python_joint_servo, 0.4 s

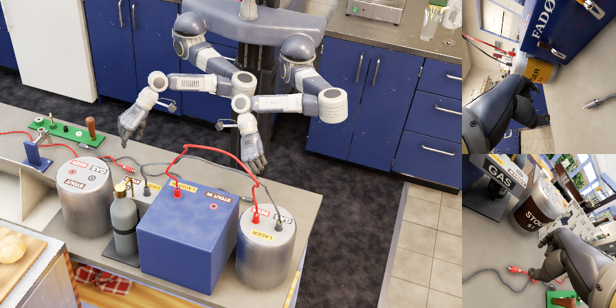R joints -59 82 85 118 -60 -61 -50, 482 -264 165, 6 -18 -98, 95 -29 11, 34, tips 15 13 125, 15 80 126, 7 43 74, -10 40 66, -21 39 60. L joints 34 99 -99 115 51 -104 80, 463 206 165, 0 48 -88, -98 -17 -9, 33, tips 15 -13 124, 15 -80 125, 6 -44 75, -10 -40 66, -21 -39 60. Torso joints 558. Base. Camera 1795 556 1488, -70 -24 -67, -35 94 3
right.servo_j([-1.025, 1.439, 1.489, 2.064, -1.050, -1.057, -0.867])
right.gripper.move(0.034)
right.move_thumb(0.015, 0.013, 0.125)
right.move_index(0.015, 0.080, 0.126)
right.move_middle(0.007, 0.043, 0.074)
right.move_ring(-0.010, 0.040, 0.066)
right.move_little(-0.021, 0.039, 0.060)
left.servo_j([0.593, 1.723, -1.724, 2.008, 0.889, -1.810, 1.401])
left.gripper.move(0.033)
left.move_thumb(0.015, -0.013, 0.124)
left.move_index(0.015, -0.080, 0.125)
left.move_middle(0.006, -0.044, 0.075)
left.move_ring(-0.010, -0.040, 0.066)
left.move_little(-0.021, -0.039, 0.060)
torso.move(0.558)
base.move(0.000, 0.000, 0.000)

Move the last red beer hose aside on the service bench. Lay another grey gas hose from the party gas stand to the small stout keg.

right.servo_j([-1.007, 1.227, 1.638, 2.017, -0.837, -1.017, -1.104])
right.move_index(0.014, 0.081, 0.125)
left.servo_j([0.235, 1.674, -2.087, 1.844, 0.911, -1.801, 1.508])
left.move_thumb(0.015, -0.014, 0.124)
left.move_index(0.015, -0.081, 0.125)
torso.move(0.555)
